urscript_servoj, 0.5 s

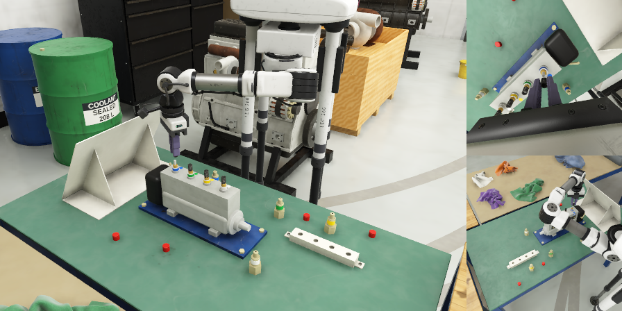R joints -25 107 87 108 73 88 -37, 642 -242 229, 0 0 -100, -72 -69 1, 13. Torso joints 668. Base. Camera 1612 250 809, -83 -26 -48, -30 95 1
servoj([-0.4334, 1.8643, 1.5119, 1.8819, 1.2688, 1.5338, -0.6466])
rq_move(225)
set_torso([0.668])
set_base([0.000, 0.000, 0.0000])

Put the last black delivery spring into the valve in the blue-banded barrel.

servoj([-0.4307, 1.8604, 1.5181, 1.8799, 1.2742, 1.5299, -0.6460])
rq_move(255)
